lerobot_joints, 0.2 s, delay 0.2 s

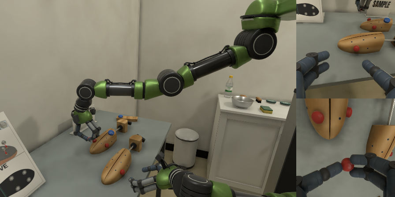R joints -4 57 33 -6 -69 -155, 757 -162 91, -29 16 -94, -90 30 33, 10, tips 0 -13 128, 12 15 130, -12 13 129. L joints -3 -12 111 67 -74 32, 526 40 83, 78 -46 -43, -51 -86 0, 59, tips 0 39 145, 12 -37 146, -12 -37 146. Torso joints 576. Base. Camera 527 564 543, -3 -95 -32, -100 1 5
{"right_j1.pos": -3.7, "right_j2.pos": 57.0, "right_j3.pos": 32.8, "right_j4.pos": -5.6, "right_j5.pos": -69.2, "right_j6.pos": -155.2, "right_grip.pos": 8, "right_thumb_x.pos": 0.0, "right_thumb_y.pos": -13.2, "right_thumb_z.pos": 128.4, "right_index_x.pos": 11.5, "right_index_y.pos": 15.1, "right_index_z.pos": 129.5, "right_middle_x.pos": -11.5, "right_middle_y.pos": 12.7, "right_middle_z.pos": 129.3, "left_j1.pos": -3.3, "left_j2.pos": -11.6, "left_j3.pos": 110.6, "left_j4.pos": 67.1, "left_j5.pos": -74.3, "left_j6.pos": 32.2, "left_grip.pos": 47, "left_thumb_x.pos": 0.0, "left_thumb_y.pos": 38.8, "left_thumb_z.pos": 145.2, "left_index_x.pos": 11.5, "left_index_y.pos": -36.9, "left_index_z.pos": 146.0, "left_middle_x.pos": -11.5, "left_middle_y.pos": -37.1, "left_middle_z.pos": 146.3, "t1.pos": 576.3, "forward.pos": 0.0, "left.pos": 0.0, "turn_left.pos": 0.0}

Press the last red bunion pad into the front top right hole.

{"right_j1.pos": -15.0, "right_j2.pos": 52.4, "right_j3.pos": 37.1, "right_j4.pos": -12.3, "right_j5.pos": -77.0, "right_j6.pos": -156.3, "right_grip.pos": 0, "right_thumb_x.pos": 0.0, "right_thumb_y.pos": -6.0, "right_thumb_z.pos": 124.5, "right_index_x.pos": 11.5, "right_index_y.pos": 7.2, "right_index_z.pos": 126.0, "right_middle_x.pos": -11.5, "right_middle_y.pos": 8.6, "right_middle_z.pos": 127.2, "left_j1.pos": -3.3, "left_j2.pos": -11.6, "left_j3.pos": 110.5, "left_j4.pos": 67.1, "left_j5.pos": -74.3, "left_j6.pos": 32.2, "left_grip.pos": 47, "left_thumb_x.pos": 0.0, "left_thumb_y.pos": 39.0, "left_thumb_z.pos": 145.3, "left_index_x.pos": 11.5, "left_index_y.pos": -36.8, "left_index_z.pos": 146.0, "left_middle_x.pos": -11.5, "left_middle_y.pos": -36.7, "left_middle_z.pos": 146.3, "t1.pos": 576.3, "forward.pos": 0.1, "left.pos": 0.0, "turn_left.pos": 0.0}
